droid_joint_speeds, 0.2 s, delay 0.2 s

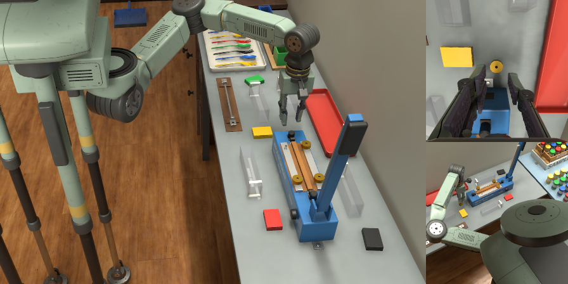R joints -58 103 82 105 76 95 42, 704 34 79, 0 0 -100, 100 -1 0, 32. Torso joints 585. Base. Camera 354 -1019 921, 9 75 -66, 99 -11 1

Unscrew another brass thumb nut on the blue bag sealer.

[0.20, 0.00, -0.21, -0.11, -0.03, 0.21, 1.22, 0.73, 0.000, 0.000, 0.000, 0.00]
